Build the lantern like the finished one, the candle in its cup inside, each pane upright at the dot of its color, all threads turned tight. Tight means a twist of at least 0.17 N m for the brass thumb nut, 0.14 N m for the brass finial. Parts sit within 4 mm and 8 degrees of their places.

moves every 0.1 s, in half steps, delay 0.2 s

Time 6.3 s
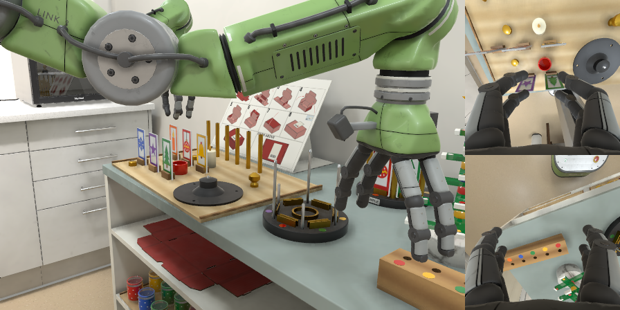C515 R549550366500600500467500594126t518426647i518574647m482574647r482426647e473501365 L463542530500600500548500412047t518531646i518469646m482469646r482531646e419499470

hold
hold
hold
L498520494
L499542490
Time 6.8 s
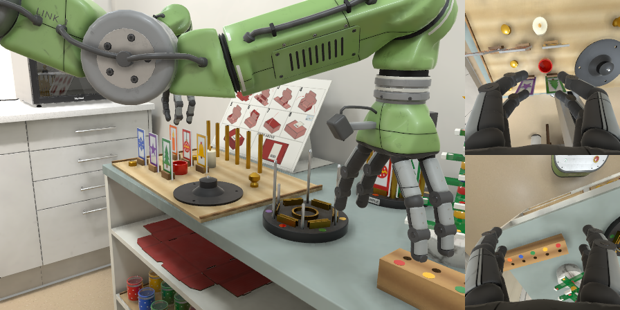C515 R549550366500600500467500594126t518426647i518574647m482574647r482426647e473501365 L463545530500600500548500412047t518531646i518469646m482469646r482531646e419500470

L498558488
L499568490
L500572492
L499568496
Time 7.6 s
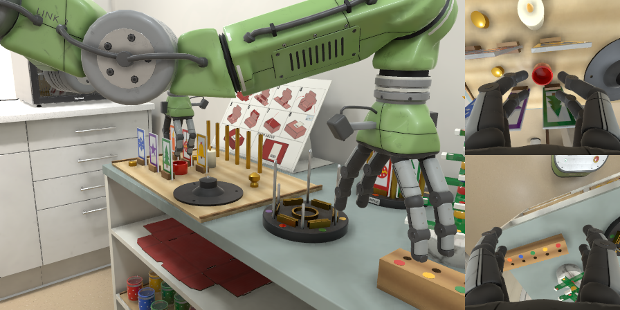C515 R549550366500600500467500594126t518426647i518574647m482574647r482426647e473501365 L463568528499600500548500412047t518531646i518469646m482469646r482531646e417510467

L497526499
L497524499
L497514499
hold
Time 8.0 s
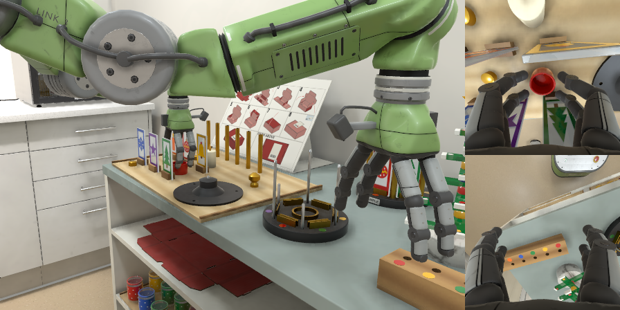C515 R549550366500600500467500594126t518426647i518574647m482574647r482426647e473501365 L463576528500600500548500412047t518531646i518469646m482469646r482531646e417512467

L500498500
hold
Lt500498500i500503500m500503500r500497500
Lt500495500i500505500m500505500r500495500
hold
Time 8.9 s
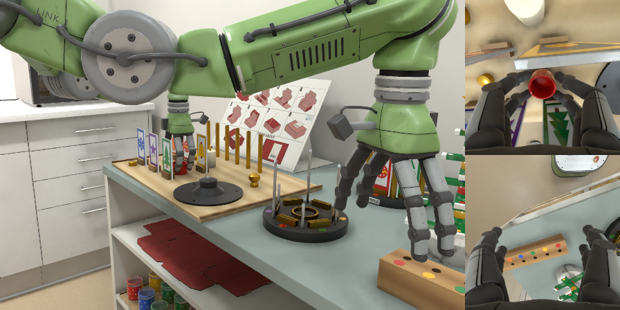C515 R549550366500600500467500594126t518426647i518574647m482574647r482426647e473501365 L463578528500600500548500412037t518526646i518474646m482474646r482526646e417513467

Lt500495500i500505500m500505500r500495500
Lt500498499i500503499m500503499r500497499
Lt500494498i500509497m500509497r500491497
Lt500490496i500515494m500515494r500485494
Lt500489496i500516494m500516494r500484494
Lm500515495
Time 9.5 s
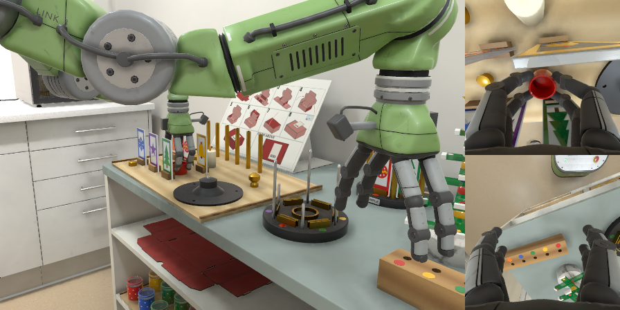C515 R549550366500600500467500594126t518426647i518574647m482574647r482426647e473501365 L463578528500600500548500412028t518522646i518478646m482478646r482522646e417513467

hold
hold
L498472501
L500444500
L505418494e503484503
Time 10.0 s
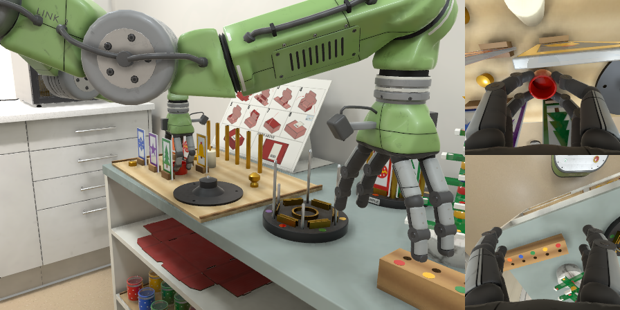C515 R549550366500600500467500594126t518426647i518574647m482574647r482426647e473501365 L463577528500600500548500412026t519521646i518479646m482480646r482520646e417513467

L515402489
L537404478
L558420465
L575444452498502501500
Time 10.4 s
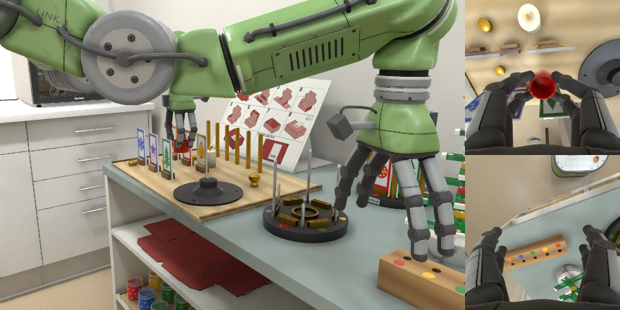C515 R549550366500600500467500594126t518426647i518574647m482574647r482426647e473501365 L466559527500600501548501412026t519521646i518479646m482480646r482520646e417509467

L585464444498506501500
L587474437497506499500
L586478434499506498500
L583480430499508498500
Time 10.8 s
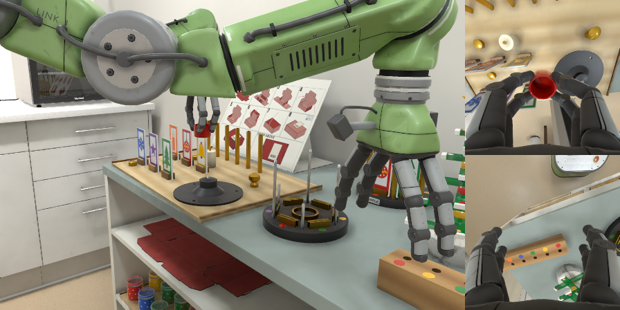C515 R549550366500600500467500594126t518426647i518574647m482574647r482426647e473501365 L481549517499600500546501411026t519521646i518479646m482480646r482520646e423501469

L580478427499508498500
L577478424499508498500e547484496
L576478420499508498500e550486493
L571480417497506499500e551486488
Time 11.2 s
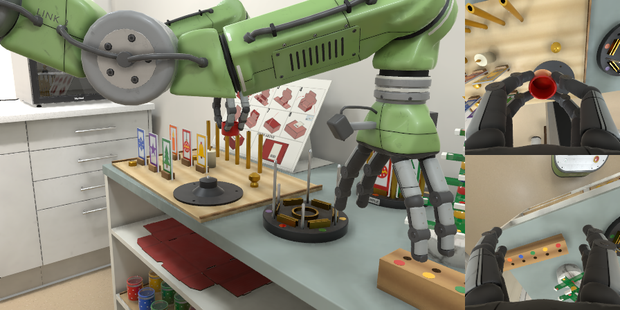C515 R549550366500600500467500594126t518426647i518574647m482574647r482426647e473501365 L502544500500600501541501409026t519521646i518479646m482480646r482520646e432497469

L568480416497506499500
L565480413499508498500
Re502502499 L561478412499508498500e547466477
L556478410499508498500
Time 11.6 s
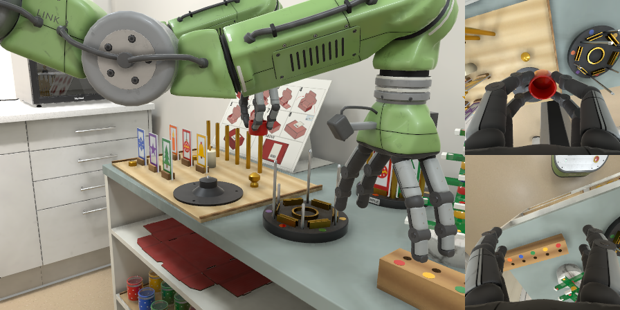C515 R549550366500600500467500594126t518426647i518574647m482574647r482426647e473501365 L518540482500600500536500407026t519521646i518479646m482480646r482520646e443493466

L555478406499506498500
L551480407499504498500
L545482409497504499500
L536498420497504499500
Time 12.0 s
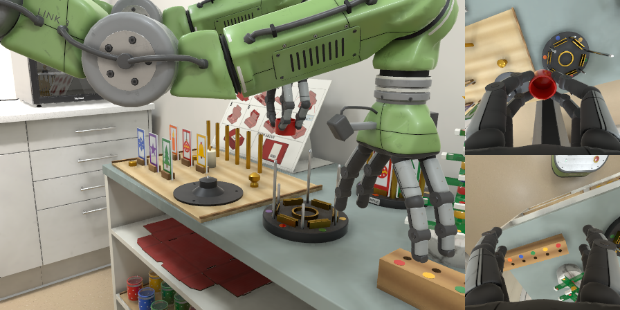C515 R549550366500600500467500594126t518426647i518574647m482574647r482426647e473501365 L529536464500600501531501405026t519521646i518479646m482480646r482520646e453486460

L525516440
L513532467e515518487
Re503496501 L501536489e505526496
L496524499
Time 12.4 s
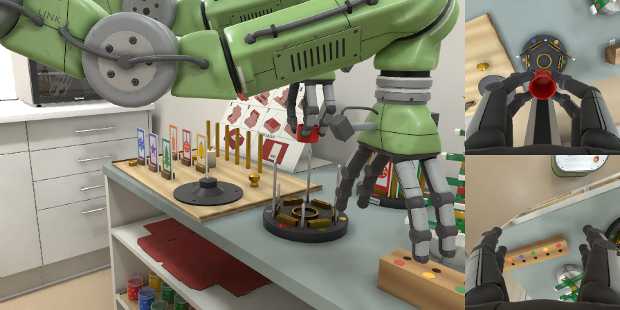C515 R549550366500600500467500594126t518426647i518574647m482574647r482426647e473501365 L538536447499600500529500404026t519521646i518479646m482480646r482520646e462482453

L497506503
hold
hold
hold
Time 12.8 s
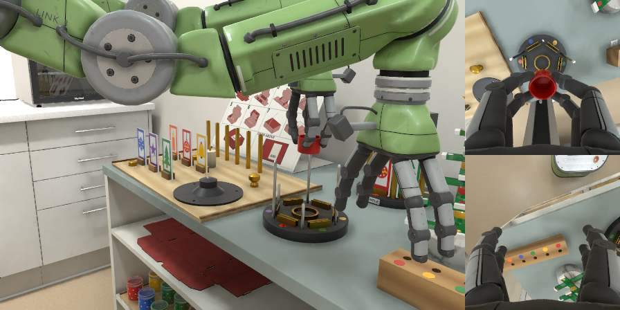C515 R549550366500600500467500594126t518426647i518574647m482574647r482426647e472501365 L539541445500600500529500404026t519521646i518479646m482480646r482520646e462486453

hold
hold
L497498503
hold
hold
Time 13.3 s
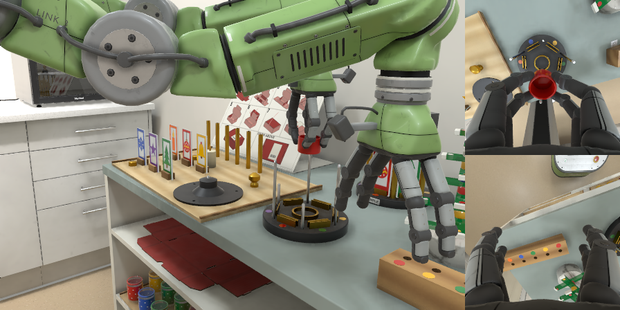C515 R549550366500600500467500594126t518426647i518574647m482574647r482426647e473501365 L539541445500600500529500404026t519521646i518479646m482480646r482520646e462486453

hold
L496518501
L497538503
L497564503
L499580503
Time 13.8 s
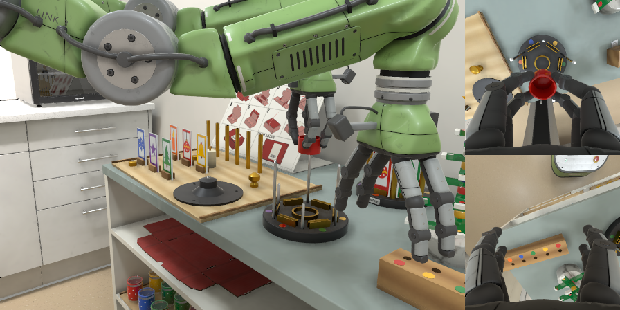C515 R549550366500600500467500594126t518426647i518574647m482574647r482426647e473501365 L539543446500600500529500404026t519521646i518479646m482480646r482520646e462486453

L498590501
L498586501
L496570501
L496548501
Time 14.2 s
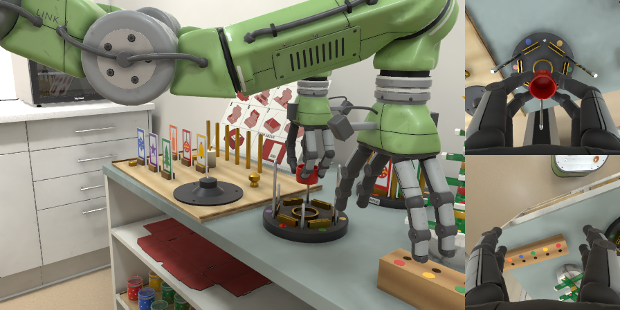C515 R549550366500600500467500594126t518426647i518574647m482574647r482426647e473501365 L539559446499600500529500404026t519521646i518479646m482480646r482520646e462493453

L498524501
hold
hold
hold
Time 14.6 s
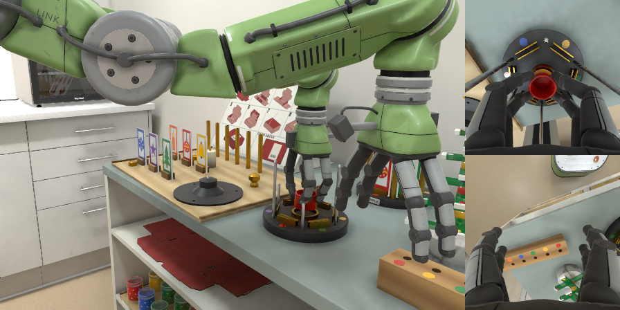C515 R549550366500600500467500594126t518426647i518574647m482574647r482426647e473501365 L539571446500600500529500404026t519521646i518479646m482480646r482520646e462496453

L498504501
L497510499
L497512499
L498512501
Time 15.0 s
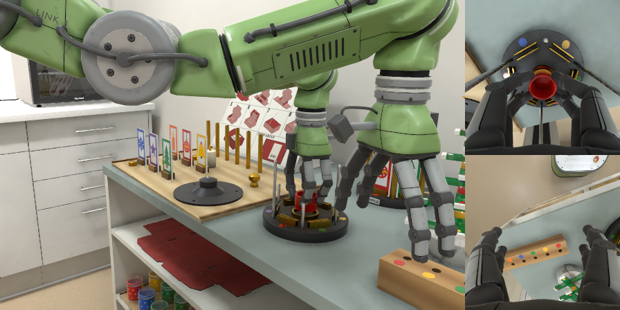C515 R549550366500600500467500594126t518426647i518574647m482574647r482426647e473501365 L539572446500600500529500404026t519521646i518479646m482480646r482520646e462497453

L496512501
L496510501
L498504501
hold
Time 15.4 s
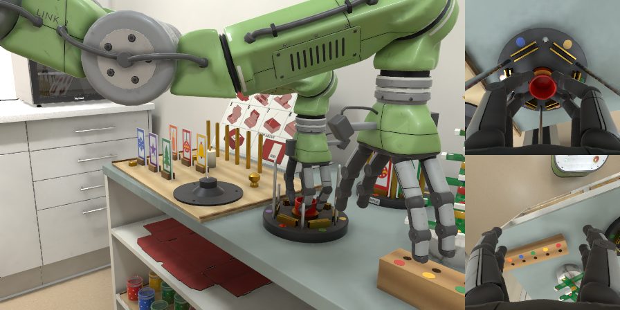C515 R549550366500600500467500594126t518426647i518574647m482574647r482426647e473501365 L539575446500600500529500404026t519521646i518479646m482480646r482520646e463497453

hold
Lt500495499i501508498m501507498r501492498
Lt500499500i500501500m500501500r500499500
Lt500501500i500499500m500499500r500501500
Lt500502500i500499500m500499500r500502500
Lt500502500i500498500m500498500r500502500
Lt500503500i500497500m500497500r500503500
Lt500504500i500496500m500496500r500503500
L496500501t500502500
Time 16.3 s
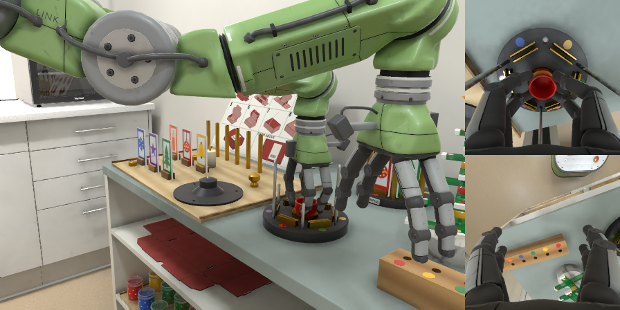C515 R549550366500600500467500594126t518426647i518574647m482574647r482426647e473501365 L539575446500600500529500404031t519523646i518477646m482477646r482523646e463498453

Lt500501500r500502500
Lt500501500m500498500r500502500
L498484501i500499500
L498460501r500502500
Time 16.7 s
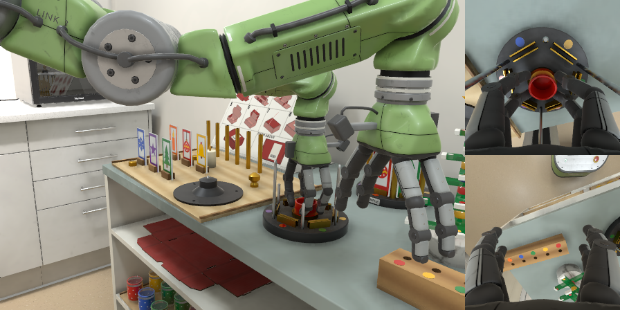C515 R549550366500600500467500594126t518426647i518574647m482574647r482426647e473501365 L539575446500600500529500404037t519526646i518473646m482474646r482526646e463498453

L493434504e492490502
L485412513t500501500
L471408528
L450422547500498500500
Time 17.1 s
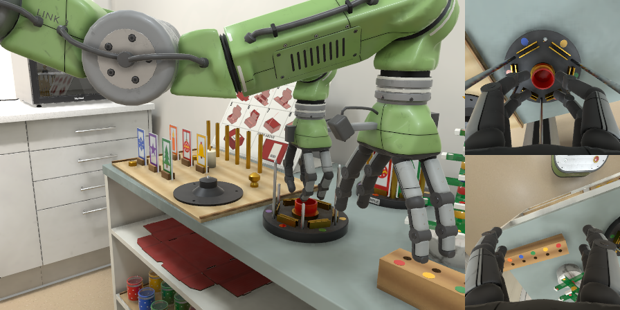C515 R549550366500600500467500594126t518426647i518574647m482574647r482426647e473501365 L538565446501600500529500404039t519527646i518473646m482473646r482528646e461496453

L432448565501496502500
L426474577501494502500
L425490584501492502500
L427494588501490502500e443512524
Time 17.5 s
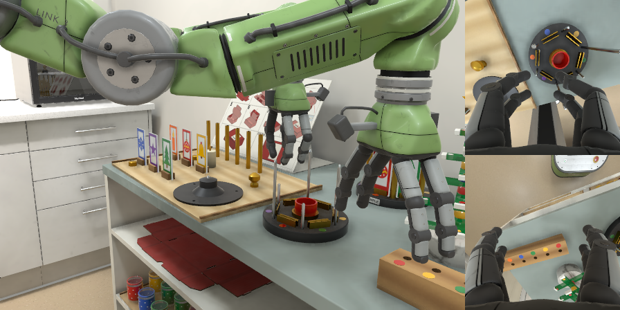C515 R549550366500600500467500594126t518426647i518574647m482574647r482426647e473501365 L527551457501600500531499405039t519528646i518473646m482473646r482528646e451494457

L429496589501490502500e448512522
L432496592501490502500e454510520
L435496593501490502500e462506518
L440496596501488502500e470504518
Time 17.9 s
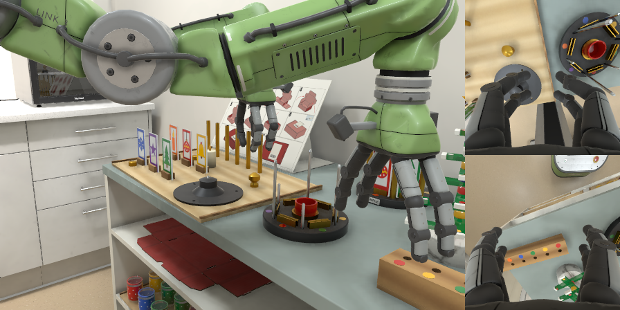C515 R549550366500600500467500594126t518426647i518574647m482574647r482426647e473501365 L512549476501600500537499407039t519528646i518473646m482473646r482528646e437497462

L442496597501488502500e479504519
L447496600501490502500
L452496601503490501500
L454496602503490501500
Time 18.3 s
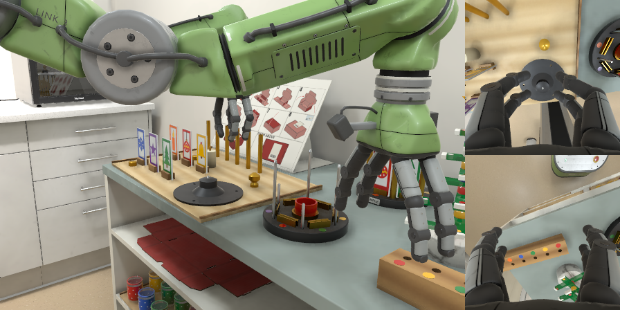C515 R549550366500600500467500594126t518426647i518574647m482574647r482426647e473501365 L501548494501600499544499410039t519528646i518473646m482473646r482528646e430498466

L458496603503490501500
L463494605503490501500
Re502498499 L467494604500492500500e519500549
L471496603500494500500
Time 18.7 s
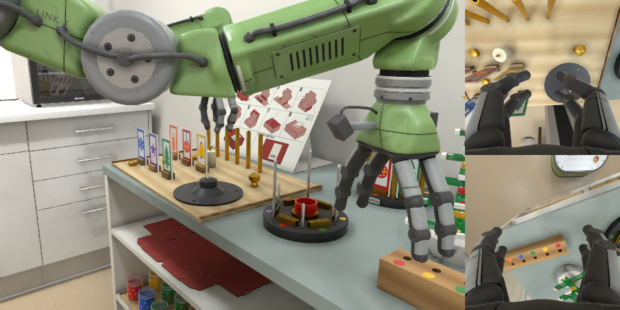C515 R549550366500600500467500594126t518426647i518574647m482574647r482426647e473501365 L490548519500600500551500414039t519528646i518473646m482473646r482528646e429498472

L477510595502494499500
L482536577
L488552548
L495550518
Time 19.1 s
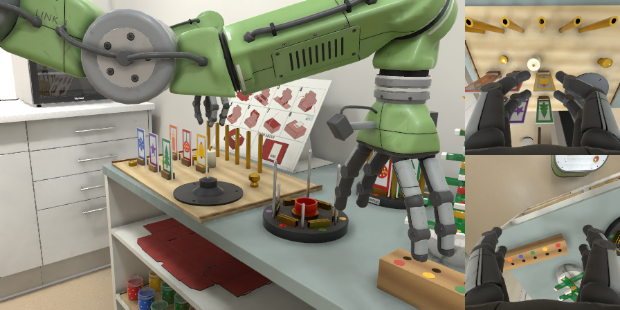C515 R549550366500600500467500594126t518426647i518574647m482574647r482426647e473501365 L485549541501600499555499417039t519528646i518473646m482473646r482528646e433497483

L499536503
L499516496
hold
hold
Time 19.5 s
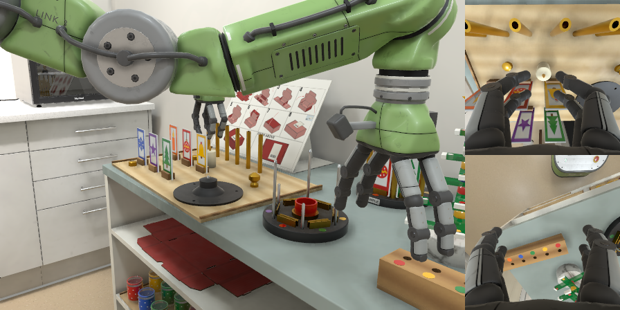C515 R549550366500600500467500594126t518426647i518574647m482574647r482426647e473501365 L484559545500600499556499417039t519528646i518473646m482473646r482528646e434501486

hold
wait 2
L499500498
hold
L499498496
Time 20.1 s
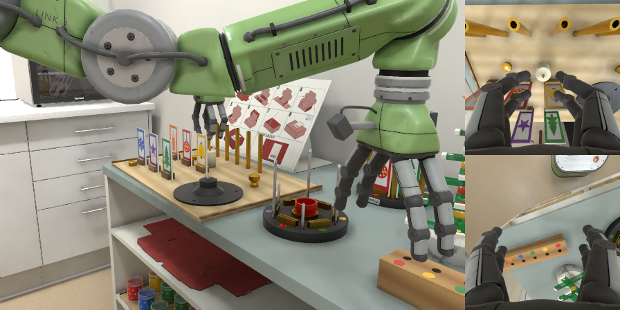C515 R549550366500600500467500594126t518426647i518574647m482574647r482426647e473501365 L484559545501600500555500417039t519528646i518473646m482473646r482528646e434501486

hold
hold
L499516498t500498500i500502500m500502500r500498500
L499534498i500503500m500503500r500497500
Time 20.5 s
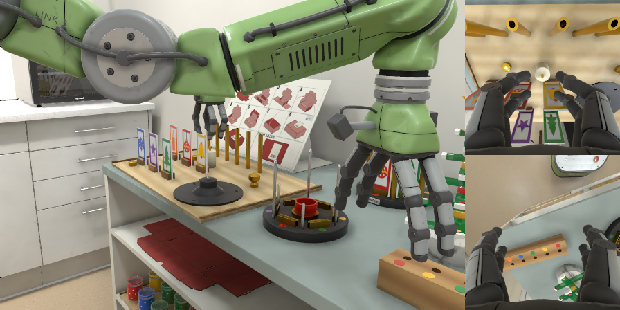C515 R549550366500600500467500594126t518426647i518574647m482574647r482426647e473501365 L484559545501600500555500417039t519528646i518473646m482473646r482528646e434501486

L499548498t500495499i500508498m500508498r500491498
L498552501t500501500i500499500m500499500r500501500
L497546499t500496499i500505499m500505499r500495499
L497534499t500500501i500497501m500497501r500502501
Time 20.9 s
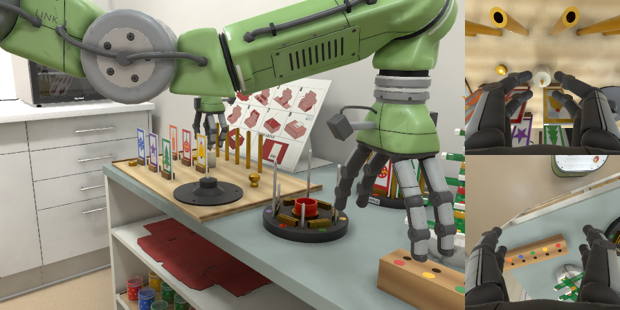C515 R549550366500600500467500594126t518426647i518574647m482574647r482426647e473501365 L485567544500600500555500417032t519525646i518477645m482477645r482523645e434503486

L497518499t500497500i500504500m500504500r500495500
Lt500501501i500497501m500497501r500502501
Li500498501m500498501
hold
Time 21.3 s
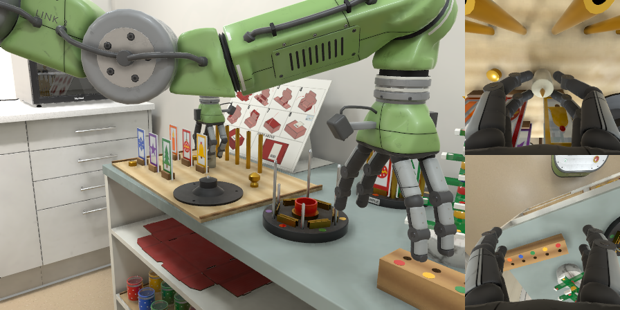C515 R549550366500600500467500594126t518426647i518574647m482574647r482426647e473501365 L484574545500600500555500417030t519524646i518478646m482478646r482522646e434506486

Lt500498500i500502500m500502500r500498500
Lt500495500i500505500m500505500r500496500
hold
Lt500495500i500505500m500505500r500496500
Lt500495500i500505500m500505500r500496500
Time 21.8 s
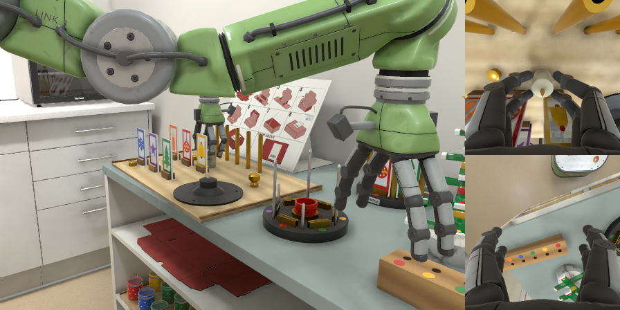C515 R549550366500600500467500594126t518426647i518574647m482574647r482426647e473501365 L484573545501600500555500417029t519522646i518477646m482477646r482522646e434506486

Lt500495500i500505500m500505500r500496500
Lt500495500i500505500m500505500r500496500
Lt499500500i500505500m500505500r500496500
Lt500499500i500501500m500501500r500499500
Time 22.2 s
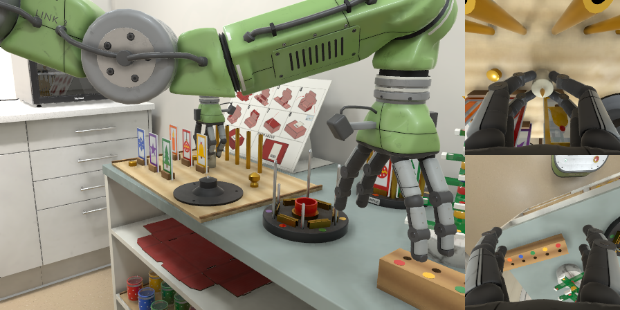C515 R549550366500600500467500594126t518426647i518574647m482574647r482426647e473501365 L484573545501600500555500417019t519517646i518482647m482482646r482518646e434506486

Lt500495498i500507497m500507497r500494498
Lt500490496i500512495m500512495r500488495
hold
hold
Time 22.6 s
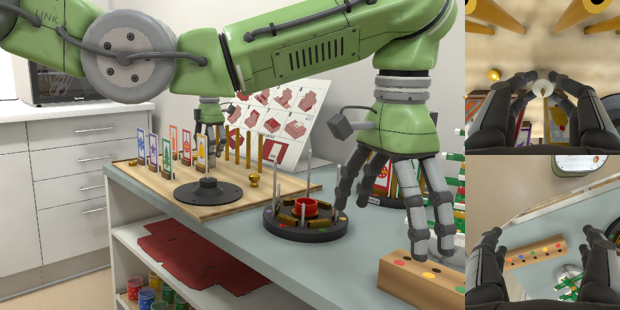C515 R549550366500600500467500594126t518426647i518574647m482574647r482426647e473501365 L484573545501600500555500417016t519516647i518484647m482484647r482517647e434506486

hold
L499472498
L501446496
L504422486
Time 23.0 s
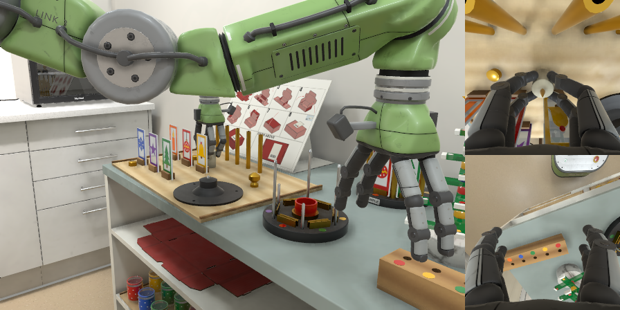C515 R549550366500600500467500594126t518426647i518574647m482574647r482426647e473501365 L484573545501600500555500417013t519514646i518486646m482486646r482515646e434506486

L511412474t500491497i500513495m500513495r500488496e506474492
L526422448501504502500t500490496i500515494m500515494r500486495e507480481
L541444422501508502500t500489496r500485494
L548466410498514501500t499490496
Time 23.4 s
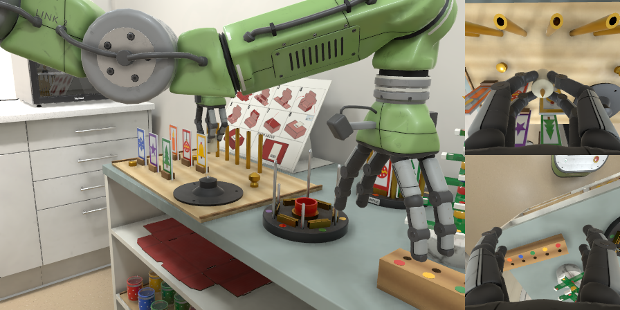C515 R549550366500600500467500594126t518426647i518574647m482574647r482426647e473501365 L486558542501600500555500417013t519514646i518486646m482486646r482515646e433501484

L550476405498518501500
L552482404498520501500
L552486402498522501500
L552490402498524501500
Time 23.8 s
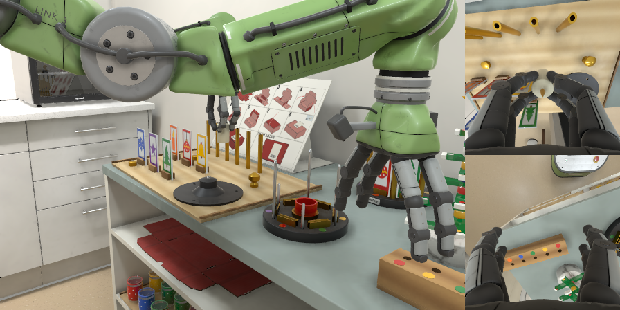C515 R549550366500600500467500594126t518426647i518574647m482574647r482426647e473500365 L496549524500600501547501412012t519513646i518486646m482487646r482515646e435498477

L550494403498524501500e520500475
L550496405497522499500e522500476
L550498405499522498500t499492497i500513495m500512495r500489496e526496477
L552496404499524498500t499491496i500515494m500513494r500487495e530494476
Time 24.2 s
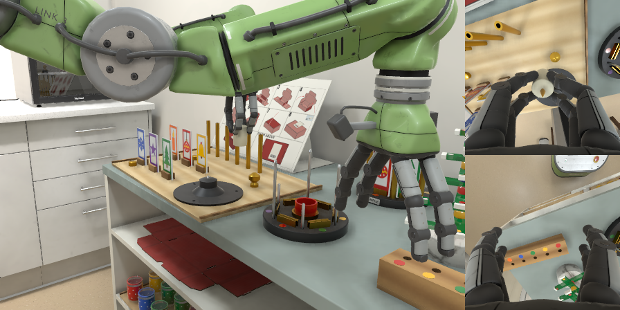C515 R549550366500600500467500594126t518426647i518574647m482574647r482426647e473500365 L507547503500600501531501405012t519513646i518486646m482486646r482514646e438497471

L550498403498524501500t499490496m500514494r500486495e537494476
Re502498499 L550498405498524501500e540494475
L550496405497522499500
L550496405499522498500
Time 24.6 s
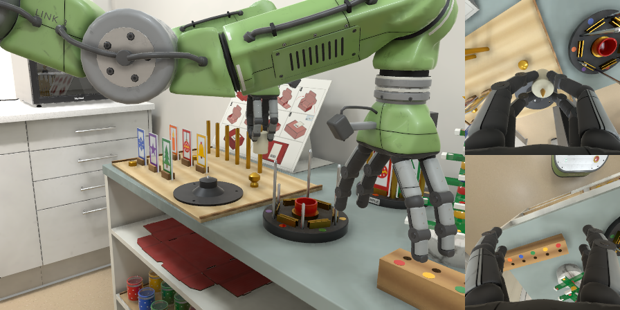C515 R549550366500600500467500594126t518426647i518574647m482574647r482426647e473501365 L519547482500600501514501401012t519513646i518486646m482487646r482515646e444496465

L550498405499520498500
L548500410497516499500
L545506415497512499500
L534532435499506498500
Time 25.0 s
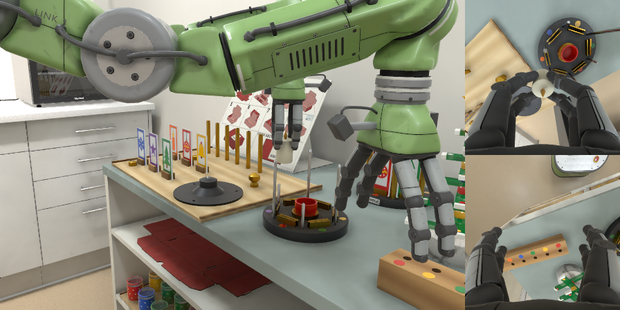C515 R549550366500600500467500594126t518426647i518574647m482574647r482426647e472500365 L531547461500600501498501400011t519513646i518486646m482487646r482515646e454493459

L521556458
L507560481
L499548498
L497526505
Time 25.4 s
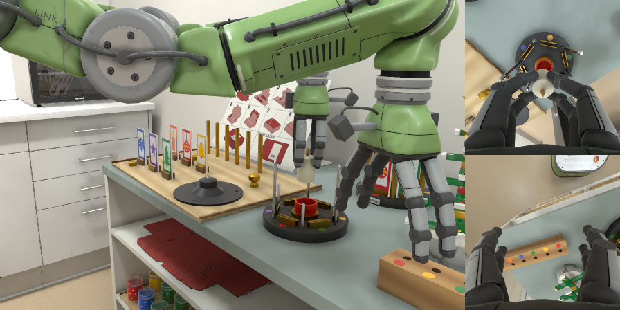C515 R549550366500600500467500594126t518426647i518574647m482574647r482426647e472500365 L539554446499600501492501400011t519513646i518486646m482487646r482515646e462492453

Lt499492497i500513495m500511496r500488496
Lt499493498i500510496m500509497r500491497
L496498501
Lt499493497
